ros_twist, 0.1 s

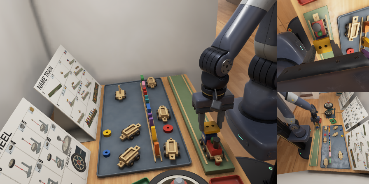R 298 114 107, 1 0 -100, 100 2 1, 47. Base. Camera 518 661 601, -1 -85 -52, -99 7 -10

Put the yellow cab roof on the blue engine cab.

twist: {linear: {x: 0.004, y: 0.001, z: -0.022}, angular: {x: 0.00, y: 0.00, z: 0.00}}
gripper: {position: 0.037}
cmd_vel: {linear: {x: 0.000, y: 0.000}, angular: {z: 0.00}}
